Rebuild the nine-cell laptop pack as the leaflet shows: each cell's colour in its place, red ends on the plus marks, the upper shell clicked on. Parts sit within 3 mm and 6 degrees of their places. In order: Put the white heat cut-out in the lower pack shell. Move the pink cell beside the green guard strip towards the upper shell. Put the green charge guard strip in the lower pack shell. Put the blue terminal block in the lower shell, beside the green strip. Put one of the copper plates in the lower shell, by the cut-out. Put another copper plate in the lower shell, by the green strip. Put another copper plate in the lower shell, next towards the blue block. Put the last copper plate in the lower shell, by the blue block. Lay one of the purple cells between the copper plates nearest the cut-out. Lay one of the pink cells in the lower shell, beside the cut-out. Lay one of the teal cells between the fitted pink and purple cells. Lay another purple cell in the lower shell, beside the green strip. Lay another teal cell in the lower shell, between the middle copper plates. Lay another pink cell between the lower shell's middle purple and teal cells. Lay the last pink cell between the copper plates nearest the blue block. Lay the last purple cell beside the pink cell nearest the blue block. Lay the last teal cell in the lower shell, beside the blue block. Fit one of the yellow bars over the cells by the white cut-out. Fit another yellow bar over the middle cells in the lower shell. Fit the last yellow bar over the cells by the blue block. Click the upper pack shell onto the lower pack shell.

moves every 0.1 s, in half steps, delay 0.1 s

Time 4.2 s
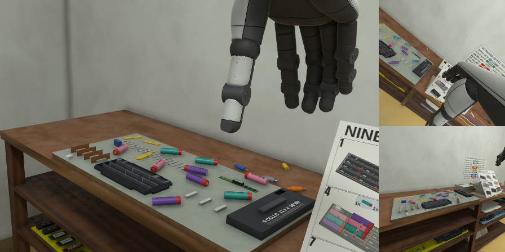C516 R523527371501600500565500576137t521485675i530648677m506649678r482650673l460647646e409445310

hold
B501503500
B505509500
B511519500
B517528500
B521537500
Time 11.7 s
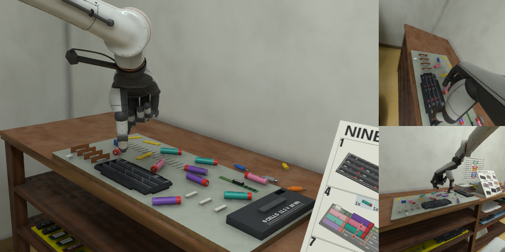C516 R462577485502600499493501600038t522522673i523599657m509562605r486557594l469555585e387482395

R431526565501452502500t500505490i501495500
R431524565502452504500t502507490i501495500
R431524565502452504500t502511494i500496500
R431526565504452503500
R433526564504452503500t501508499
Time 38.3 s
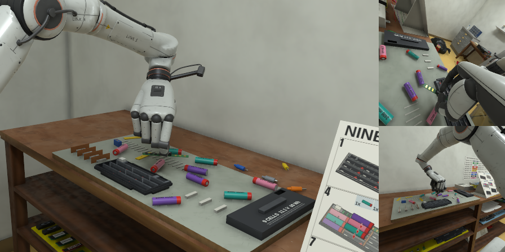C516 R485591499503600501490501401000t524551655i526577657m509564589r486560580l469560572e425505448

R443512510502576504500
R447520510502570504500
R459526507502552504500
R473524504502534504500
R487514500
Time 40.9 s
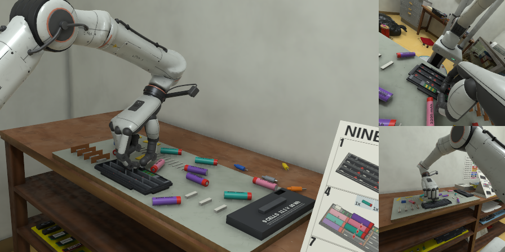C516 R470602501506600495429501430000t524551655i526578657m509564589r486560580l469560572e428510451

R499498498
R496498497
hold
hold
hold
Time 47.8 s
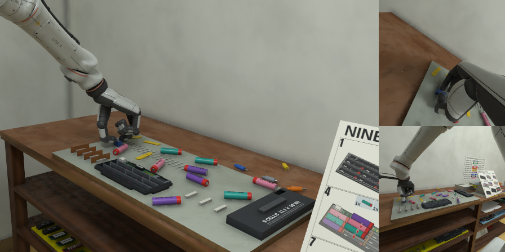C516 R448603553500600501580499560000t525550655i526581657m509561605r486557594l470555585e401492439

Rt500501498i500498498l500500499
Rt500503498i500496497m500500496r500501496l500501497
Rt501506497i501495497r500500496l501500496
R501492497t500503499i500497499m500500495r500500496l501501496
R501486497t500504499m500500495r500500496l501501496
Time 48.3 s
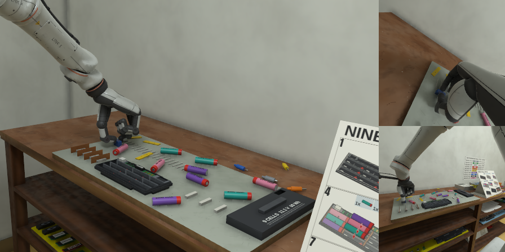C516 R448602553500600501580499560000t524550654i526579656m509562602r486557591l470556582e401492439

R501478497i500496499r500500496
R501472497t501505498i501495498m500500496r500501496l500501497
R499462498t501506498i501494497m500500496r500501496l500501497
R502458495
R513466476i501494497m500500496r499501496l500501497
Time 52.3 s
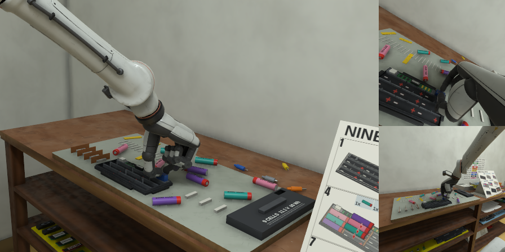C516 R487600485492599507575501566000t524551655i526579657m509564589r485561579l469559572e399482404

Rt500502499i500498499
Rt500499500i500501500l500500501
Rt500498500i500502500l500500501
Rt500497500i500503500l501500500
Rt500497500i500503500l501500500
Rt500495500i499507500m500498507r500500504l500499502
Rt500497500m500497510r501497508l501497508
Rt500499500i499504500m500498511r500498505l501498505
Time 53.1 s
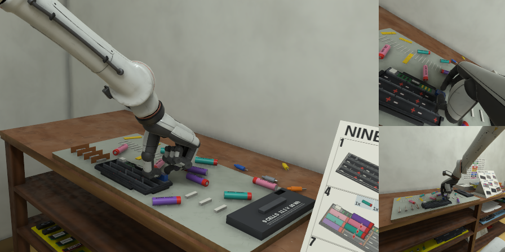C516 R487600485492599507575501567006t524547655i526584657m509563591r485561580l468559573e399482404

Rm500500508r500497508l502497505
Rm500500503r500498507l501498504
Rm500500503
R500494500m499501503r500500503l501500503
R500482500
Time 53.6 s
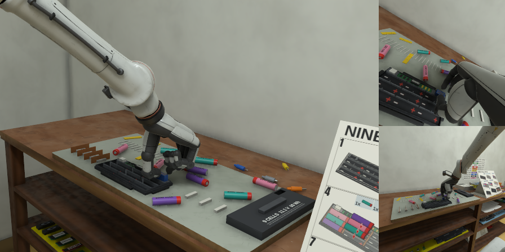C516 R487600485492599507575501567008t524546655i525588657m509561602r486557592l470554582e399482404

R499470498r500500501l500501502
R499456498m500500501
R499450498
R500454500
R500466500l501500500
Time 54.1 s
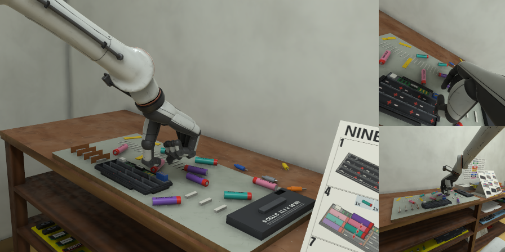C516 R487592485492599507575501566008t524546655i525588657m509562605r486557594l469555584e395482401

hold
R499494498
hold
hold
R500500500
Rt500496505i499506507m500500506
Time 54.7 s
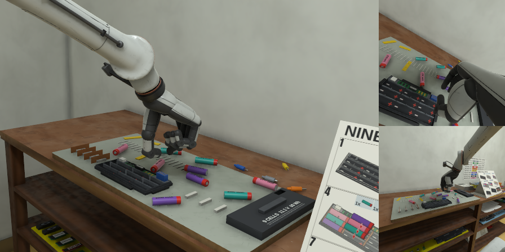C516 R487587485492599507575501566008t524546655i525588657m509561605r486557594l470555584e394482400

Rt500479518i500524520m499507532
Rt500458522i503544521m497540562
Rt499451514i507545511m498575561
Rt498462503i508532500m499571538
Rt498480498i506515497m504545508
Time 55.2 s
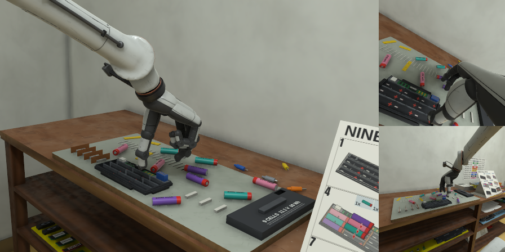C516 R487588485492599507575501566108t524498678i529638679m506616675r486557594l470555584e394482400

Rt498491498i503507498m503521500
Rm502510499
hold
hold
R495498503500504500500t500502501i501493502m500497500
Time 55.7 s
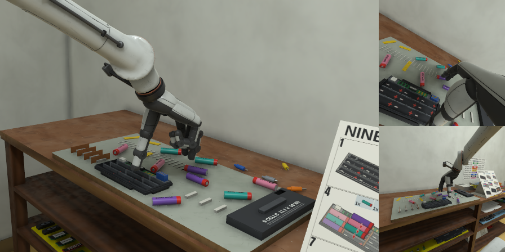C516 R487588485492599507575501566137t521484675i533649677m509649678r486557594l470555584e394482400

R487498506500510500500t500508501i501487501m500492500
R483498511499516498500t500511501i500485501m500488500
R479498512499518498500t500513501i500489500m500488500
R476498514499520498500i500489500m500488500
R477498516499520498500i500489500m500488500
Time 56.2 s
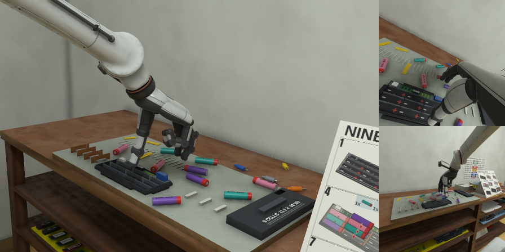C516 R483587488494599508582501557114t521498679i534632678m509635678r486557594l470555584e392482399

R477500516499520498500t500503498i500489500m500488500
R477500516497522499500t500509499i500489500m500488500
R473498518497524499500t500511500i500489500m500488500
R470498521499526498500t500512500i500488500m500488500
R463498525499532498500t500512500i500488500m500488500
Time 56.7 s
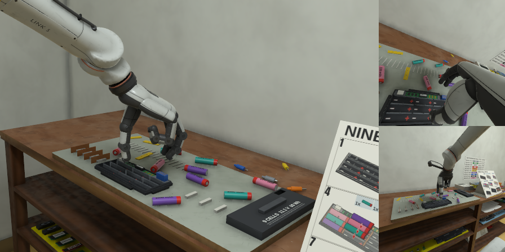C516 R477587493497600508592500538084t521509677i534613678m509616678r486557594l470555584e390482397

R457500530496540497500t500511500i500488500m500488500
R450498538496550497500t500511500i500487500m500488500
R441500544495556498500t500511500i500487500m500488500
R436498547495558498500t500511500i500487500m500488500
R436500547493558499500t500511500i500494500m500488500
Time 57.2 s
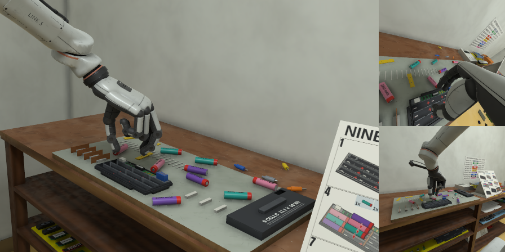C516 R464587502503600506600497495046t521527677i534593678m509596678r486557594l470555584e394482405

R434500548494560501500t500511500i500494500m500495500
R436502547494560501500t500511500m500495500
R437502544495558503500t500512500
R441502542494554505500t500502499i500498499m500497499
R454502534495542504500t500504499i499497499m500496499r500500497l500501498
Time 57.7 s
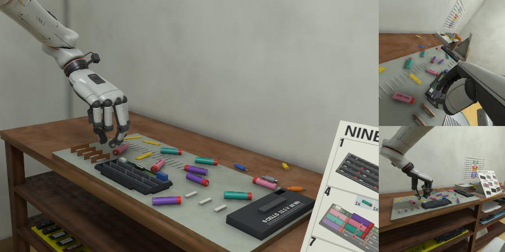C516 R447586514507600500582495444020t521544677i534585678m509586678r486557594l470555584e397488431

R468504522497528504500t500503500i500501500m500499500r499500500l500500501
R484502508498514505500t500504500i500500499m500499500r500500499l501500500
Rt500506499i500498499m500499499r500501498l501500498
Rt500499500i500501500m500501500r500500501l501500500
Rt500500501l500500501
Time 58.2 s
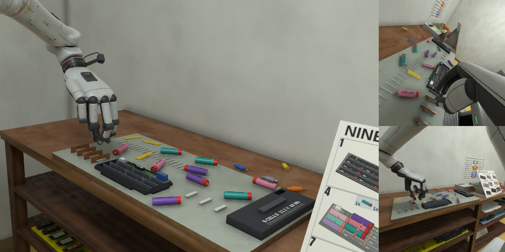C516 R441586519504600497571495430013t522549676i533582677m509583677r486557592l470556583e397494443

R499504498500500500500
R499524498
R501544497
R501548497
R501540497503500501500
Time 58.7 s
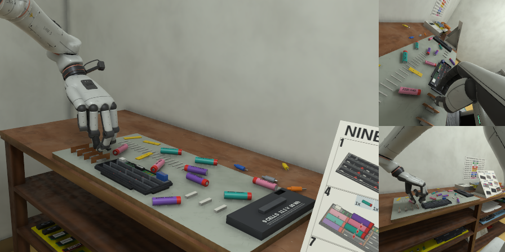C516 R441593519504600496571494430016t521548677i533585678m509585677r486557594l470556584e397495445

R500528496
R500518496
R499508498
hold
hold
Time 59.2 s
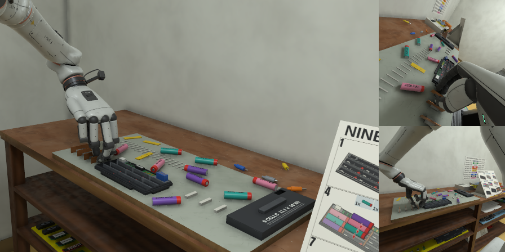C516 R441599519504600497571495430016t521548677i533585678m509585678r486557594l470556584e398496446

hold
hold
hold
R503498496
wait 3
Rt500506499i500496500m500496500
hold
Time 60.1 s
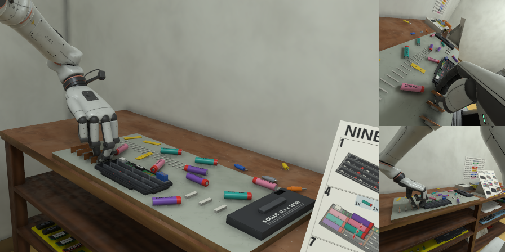C516 R441599519504600497571495430015t521548677i533585678m509585678r486557594l470556584e398496446

Rt500506500i500496500m500496500
Rt500499500i500496500m500496500
Ri500496500m500496500
R500498496i500496500m500496500
Ri500496500m500496500
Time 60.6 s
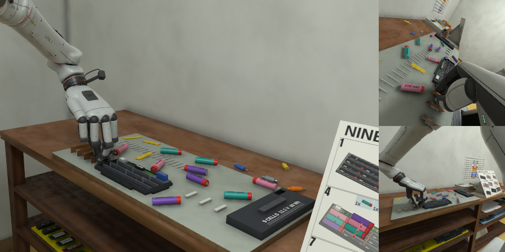C516 R441599519504600497571495430005t522552676i534578678m509578678r486557594l470556584e398496446

Rm501500500
Rt500505499i499499499m500498499r500500499l500500499
Rt500506498r500501496l501500497
R499496498t500507498i500499499m499497498r500500496l501500496
R499492498i500498500m500497499r500500496l501501496
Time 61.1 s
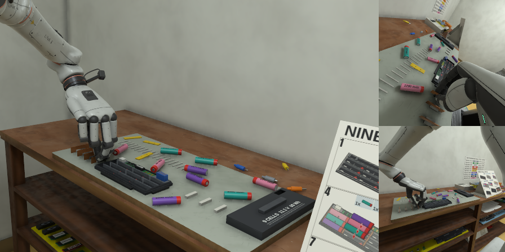C516 R441599519504600497571495430000t522555675i533576677m509576678r486557591l470556582e398496446

R501484497t500504499i500497499r500501496l500501497
R502476499t501505499i499497499m500496498r500501496l500501497
R502468499t501507499i499497499r500501496l500501497
R501460497t501508498i499497499r500501497l501501497
R504456494t501509497i499495498m500496498r500501497l501501497
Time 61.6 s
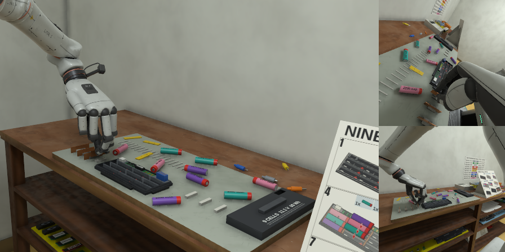C516 R441594519504600497571495430000t522556676i533575677m509575677r486558585l469557577e398495445

R509460487499500498500t501509497i499494498m499495498r500501497
R518478473496500497500t501510497i499493498m499494498l500501498
R527502460496500495500t501511497r499501497l500501498
R528518462r499502498
R518526473497500499500t501512496m500494498r500502498
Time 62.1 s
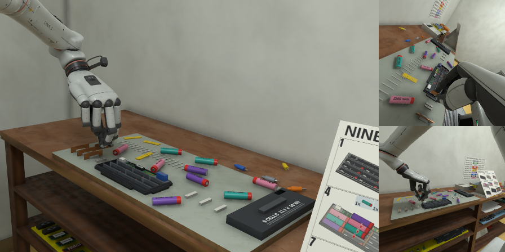C516 R446589513506600496571493430000t522556676i533574678m508575677r486559581l469559574e398493440

R509520487
R504510494499500498500
hold
hold
hold
R499508498499502498500
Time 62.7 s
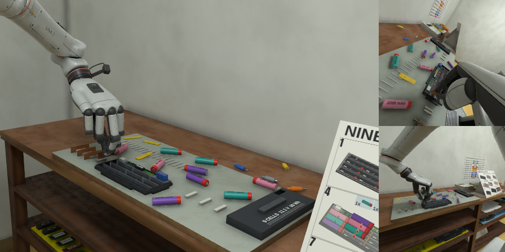C516 R448592510507600495571492430000t522557676i534574678m509574678r486561580l469559573e399492439

R497518499496504497500
R497520499
R499516498
R501510497
R501508497
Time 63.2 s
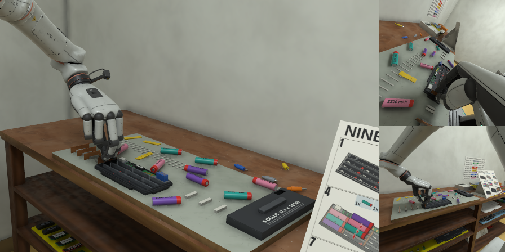C516 R447596510508599493569489429000t522557676i534574678m509574678r486561580l469559573e399494442

hold
hold
hold
Rt501506498i499496499m500497498
Rt500499500i500499500m500499500
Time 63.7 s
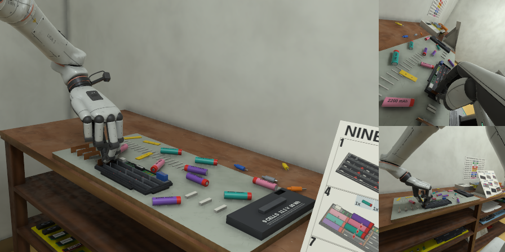C516 R447597510508599493569489429000t522556676i534574678m509574678r486561580l469559573e399494443

Ri500501500m500501500
Rt500499500i500502500m500502500
Rt500499500i500503500m500503500
Rt500498500i500503500m500503500
Rt500493500i500508500m500509500r500499502l500499502
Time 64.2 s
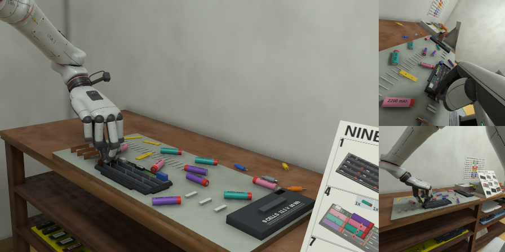C516 R447597510508599493569489429002t522554676i534577678m509577678r486561580l469559573e399494443

Rt500495500r500495505l501496505
Ri500506500r500497509l501497507
Rr500499506l500499504
R501496497r500499504l500500502
Rr500500503l501500502
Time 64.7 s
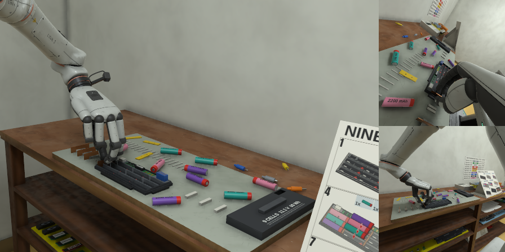C516 R447597510508599493569489429015t522549676i534585678m509585678r486557588l469556579e399494443

R501490497t500499500r500500503
R499480498r500500503l501500502
R499468498r500500503l500500503
R501460497
R494462505l500500502
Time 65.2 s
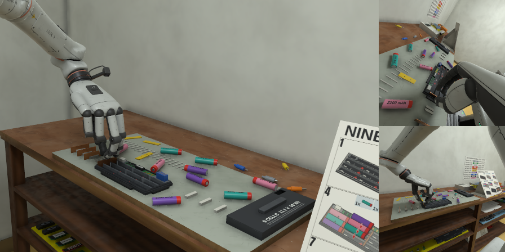C516 R447592510508599493570490429016t522548676i534585678m509585678r486557593l470556583e399494442

R481474520503500501500
R465486537504500503500
R450494553504498505500
R450498553504498505500
R462502541504498505500
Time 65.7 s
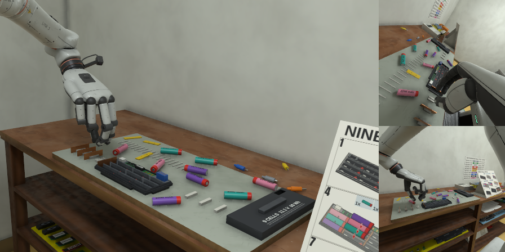C516 R438587520506600495570493429016t522548676i534585678m509585678r486557594l470556584e397495444

R479502521
hold
R500498500
hold
hold
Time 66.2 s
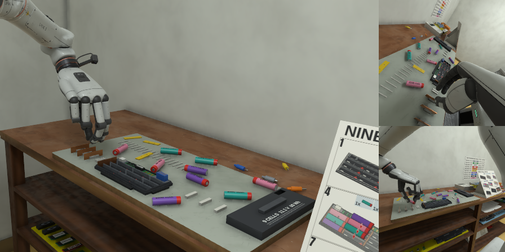C516 R434588525504600497571495430017t522548676i534585678m509585678r486557594l470556584e395497448

R501518497
R501536497502500499500
R501542497
R500536496
R501526497
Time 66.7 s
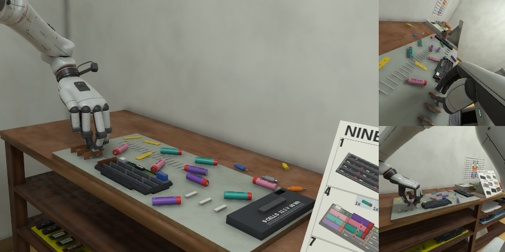C516 R435595525505600497571495430017t522548676i534585678m509585678r486557594l470556584e396498449

R499518498
R499508498
R501502497
R501498497
hold
Rt500502500i500498500m500497500
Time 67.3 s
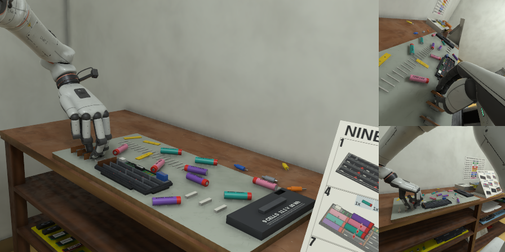C516 R435599525505600498571495430017t522548676i534585678m509585678r486557594l470556584e396499451

Rt500504500i500496500m500495500
Ri500496500m500495500
Rt500503500i500495500m500495500
Rt500503500i500495500m500495500
Rt500503500i500495500m500494500
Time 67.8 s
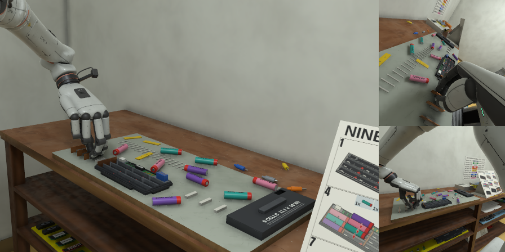C516 R435599525505600498571495430006t522552676i534580678m509579678r486557594l470556584e396499451

Rt500503500i500495500m500498500
Rt499504500i500496500m500500499
hold
Rt500501500m500498500
Rt501505498i499496498m499495499r500500498l501500499
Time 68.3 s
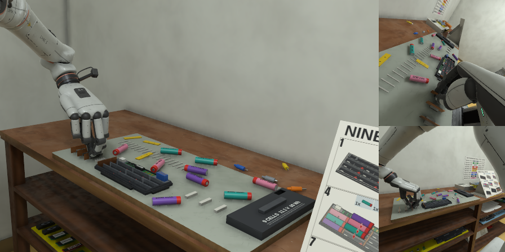C516 R435599525505600498571495430000t521555677i534575679m509577678r486557594l470556584e396499451

Rt501511496i498494497m499493497r500500496l501501496
Rt501514495i498493497m499492496r500500496
R499496498r500500496l501501496
R499488498i498492498r500500496l501501497
R499478498i498492497r499500496l500501497
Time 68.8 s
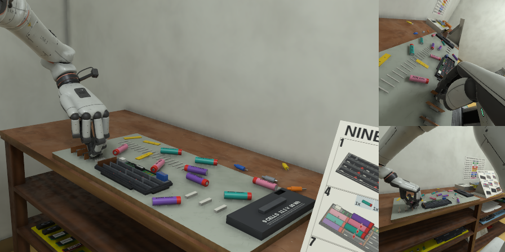C516 R435599525505600497571495429000t522557676i534574678m509576678r486557589l470557580e396499451

R499470498r499501496l500500497
R499464498r500501496l500501497
R502460495
R513460485r500501496l500501497
R524470473
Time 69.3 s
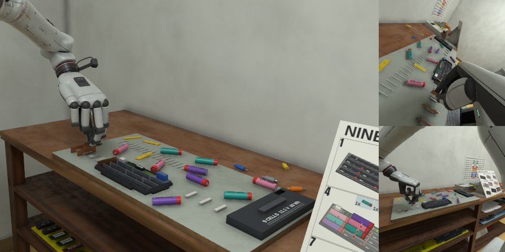C516 R435590525505600498571495430000t521556676i533573678m509575677r486558583l470558575e395497448

R542476453497500499500
R554480438496500497500r499502499l500501499
R562486432
R565496428498502496500
R561514433r500502499
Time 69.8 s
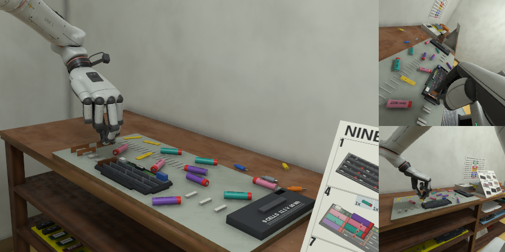C516 R448585511505600497571494430000t521556676i533573678m509575677r486559580l469560573e398491438

R554528438496500497500
R538530455496500497500
R524524473
R511514486
hold
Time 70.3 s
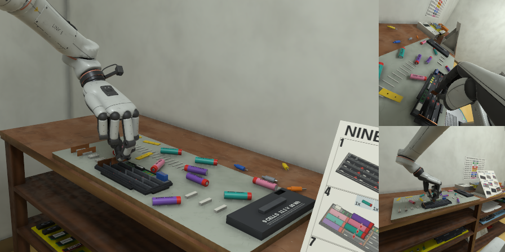C516 R459592499507600495571492430000t521556676i533573678m509575677r486561580l469560572e401489431

hold
hold
R502510499501504497500
R502520499502506499500
R501522497500504500500
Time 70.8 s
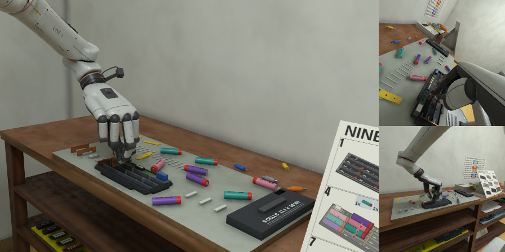C516 R459594498508600495569491428000t521556676i533573678m509575677r486561580l469560572e401489432

R501514497500502500500
R499510498
R499506498
R501504497
R501500497
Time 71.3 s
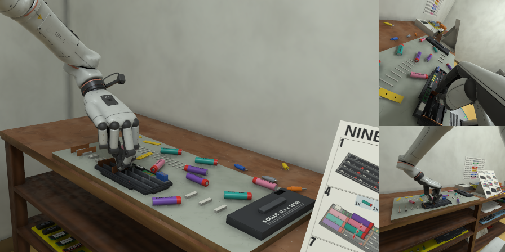C516 R459597499508600495568491427000t521556676i533573678m509575677r486561580l469560572e402490434

hold
hold
Rt501506498i499497499m500497498
Rt500499500i500499500m500499500
Ri500501500m500501500
Rt500499500i500502500m500502500
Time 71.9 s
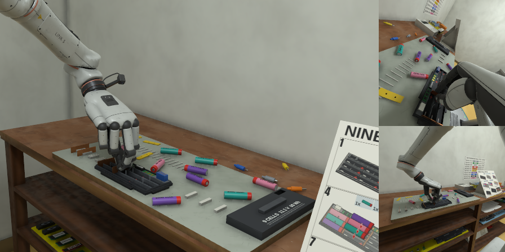C516 R460597498508600495568491427000t521555676i533574678m509575678r486561580l469560572e402490434

Rt500499500i500503500m500503500
Rt500498500i500503500m500503500
R499498498t500493500i500508500m500508500r500498505l501497503
Rt500495500i500508500l500498504
Rr500496506l501497508
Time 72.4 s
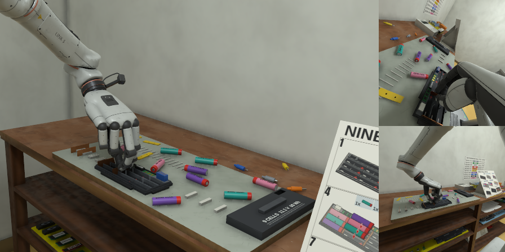C516 R460597498508600495568491427006t521552676i534579678m509580678r486560581l469559573e402490434

Rr500498507l500499505
Rr500499506
R501496497r500500506l501500502
R501490497t500499500r500500503l501500502
R501480497r500500503l501500502
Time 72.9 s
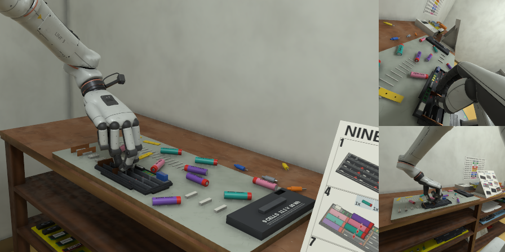C516 R459597498508600495568491427015t521548676i534585678m509585678r486557591l469556581e402490434

R499470498l500500502
R499460498l500500502
R493460508
R477474522l501499501
R458488542501498502500
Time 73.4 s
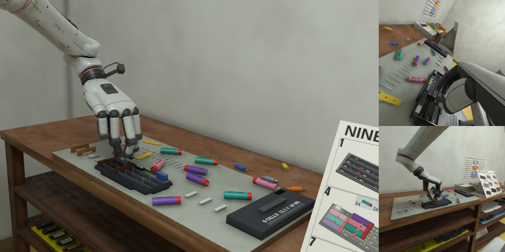C516 R459589499508600495568491427016t521548676i534585678m509585678r486557594l469556584e401489432

R439494561
R429496573501498502500
R424498577502498504500
R424500577504498503500
R426502576504496503500
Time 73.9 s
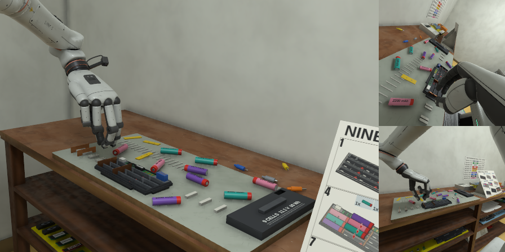C516 R443587516507600495569492428016t521548676i534585678m509585678r486557594l470555584e397494442

R438502564
R456502546
R476500525504498503500
hold
R499498498
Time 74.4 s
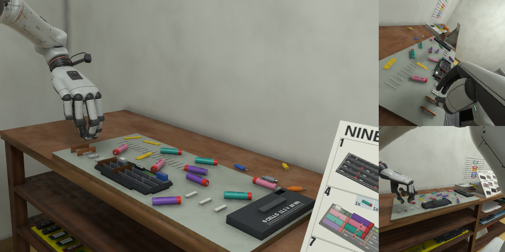C516 R428588531506600496571493429016t521548676i534585678m509585678r486557594l470555584e393501453

hold
hold
R502518499501502502500
R500536500501504502500
R499542498
